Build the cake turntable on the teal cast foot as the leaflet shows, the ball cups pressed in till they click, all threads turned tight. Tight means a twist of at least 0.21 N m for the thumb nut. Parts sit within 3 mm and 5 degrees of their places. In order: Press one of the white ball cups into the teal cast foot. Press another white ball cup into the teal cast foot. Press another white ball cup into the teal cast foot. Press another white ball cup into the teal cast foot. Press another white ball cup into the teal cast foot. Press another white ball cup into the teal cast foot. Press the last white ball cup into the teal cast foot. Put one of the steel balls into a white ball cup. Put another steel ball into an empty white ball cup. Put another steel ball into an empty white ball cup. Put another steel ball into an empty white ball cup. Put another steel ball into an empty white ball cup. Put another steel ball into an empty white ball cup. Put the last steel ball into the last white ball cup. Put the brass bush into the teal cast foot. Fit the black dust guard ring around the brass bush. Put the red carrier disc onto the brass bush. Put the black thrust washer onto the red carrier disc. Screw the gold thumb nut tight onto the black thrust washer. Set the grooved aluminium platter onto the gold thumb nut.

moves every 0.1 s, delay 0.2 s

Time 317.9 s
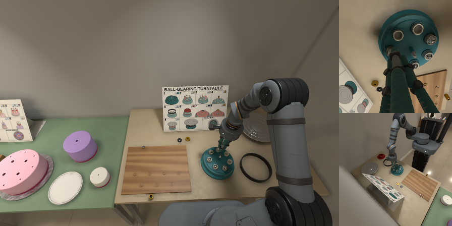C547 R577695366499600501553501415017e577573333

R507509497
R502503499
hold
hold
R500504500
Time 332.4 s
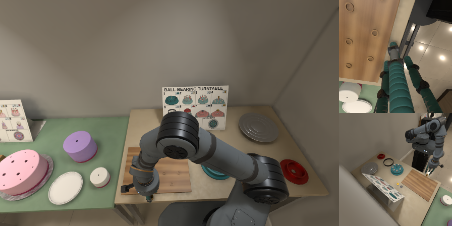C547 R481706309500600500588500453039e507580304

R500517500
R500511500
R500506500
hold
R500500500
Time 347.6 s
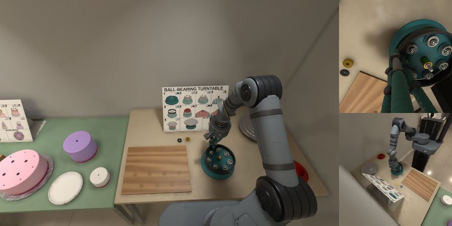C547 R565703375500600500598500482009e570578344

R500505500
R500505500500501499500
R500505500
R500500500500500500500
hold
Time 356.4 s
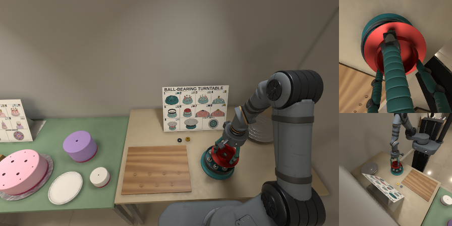C547 R575691355501600500598499481090e577564328

R498503500500500501500
R500499500
hold
hold
R500501500
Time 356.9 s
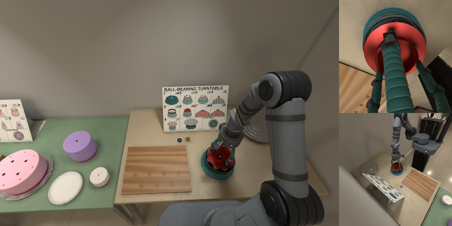C547 R572694355500600500598500481090e574567332

R500502500
R500503500
R500504500
R500504500
R500504500
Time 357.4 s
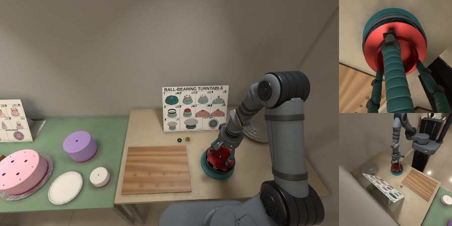C547 R572696355500600500598500481090e574568333

R500504499
R500504499
R500504500
R500504500
R500499500
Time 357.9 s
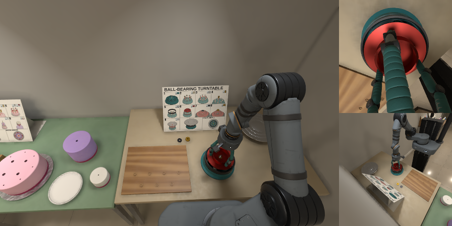C547 R572699355500600500598500481090e574570334

hold
R500499500
hold
hold
hold
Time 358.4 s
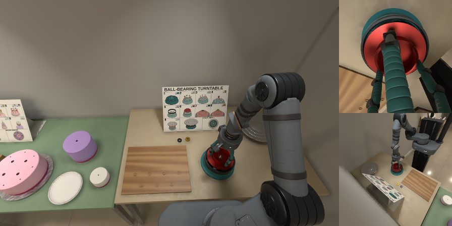C547 R572699355500600500598500481090e574570334

R500500500500500500513
hold
hold
hold
hold
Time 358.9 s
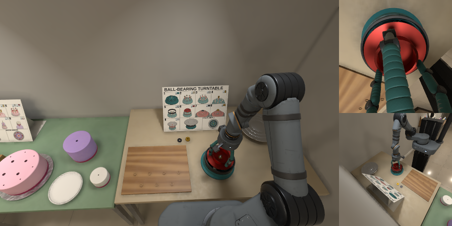C547 R572699356500600500598500481103e574570334

hold
R499487501
R496476503500499500460
R484476512500498500460
R472484521500497500460
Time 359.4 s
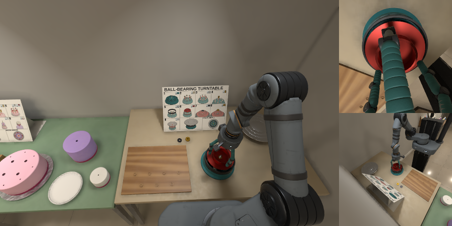C547 R572695356500600500598500481103e574568333

R463494528500496500460
R461501530500496500460
R461504529500496500461
R461503529500496500500
R461503529500496500500
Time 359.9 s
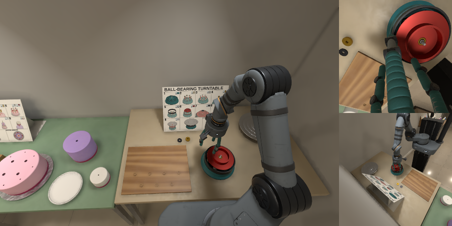C547 R555690368500600500599500487069e564566336

R460504530501496500500
R461505530501496500500
R461506529501496501500
R463510528501496501500
R466517526501496500500
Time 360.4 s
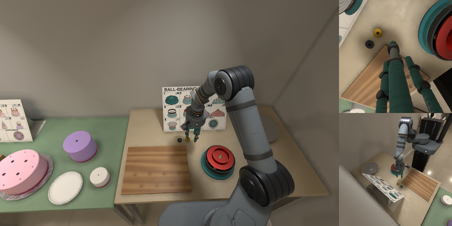C547 R531693386500600499600500496044e546575349

R474525520501496500500
R483530513501497500500
R492528507
R498523502501499501500
R501513500
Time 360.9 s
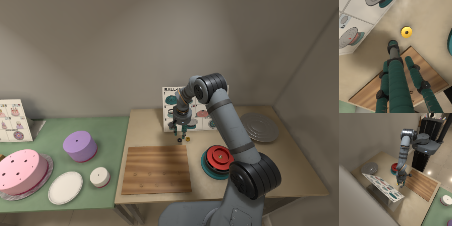C547 R519705395500600499600500501044e535589358

hold
hold
hold
R500509500
R500517500
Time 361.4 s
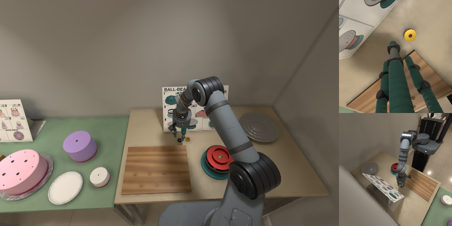C547 R519709395499600500600501502044e535591359

R500520500e500516502
R500518500
R501514499
R500510500
R500506500
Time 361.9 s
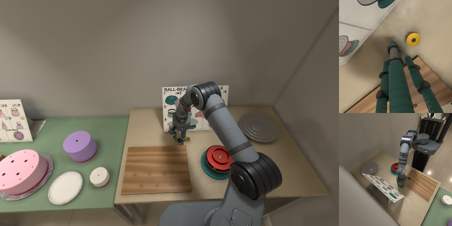C547 R519717395500600500600500502044e535597360

hold
hold
R500502500500500500475
hold
hold
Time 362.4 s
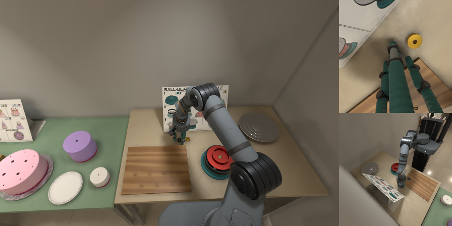C547 R519719395500600500600500502044e534599361

hold
hold
hold
hold
hold
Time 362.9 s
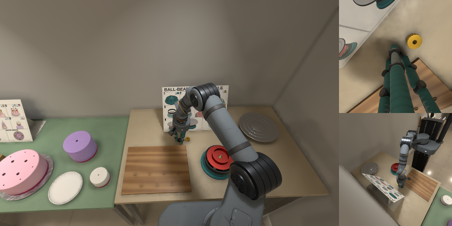C547 R519719395500600500600500502028e534599361

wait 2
R499488500
R500473499
R505460497
R511456492
R520460486
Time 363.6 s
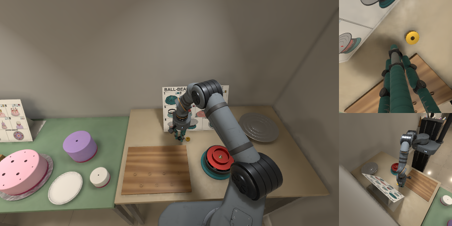C547 R520709394499600501600501502028e536591358

R529468481
R537478476
R541486473
R541491472
R541492472
